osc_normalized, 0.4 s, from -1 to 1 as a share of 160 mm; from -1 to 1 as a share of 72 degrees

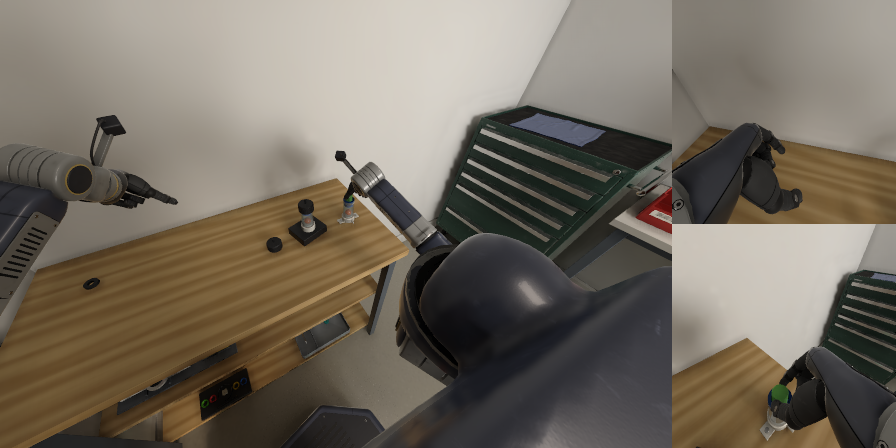R 557 -519 122, 52 12 -85, 23 -97 0, 11, tips 15 28 124, 15 64 125, 6 45 63, -11 43 56, -22 42 51. L 700 -23 276, 16 -55 -82, -95 -32 3, 37, tips 15 -11 125, 15 -82 125, 7 -43 74, -10 -40 66, -21 -39 59. Base. Head -41 44. Camera 96 -55 605, 54 -47 -70, -65 -76 0

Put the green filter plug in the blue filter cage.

[-0.001, -0.002, -0.040, 0.000, 0.000, 0.000, 1.00, 0.000, 0.000, 0.000, 0.000, 0.000, 0.000, 0.000, 0.000, 0.000, 0.000, 0.000, 0.000, 0.000, 0.000, 0.000, 0.000, 0.000, 0.000, 0.000, 0.000, 0.000, 0.23, 0.000, 0.000, 0.000, 0.000, 0.000, 0.000, 0.000, 0.000, 0.000, 0.000, 0.000, 0.000, 0.000, 0.000, 0.000, 0.000, 0.000, 0.000, 0.000, 0.000]
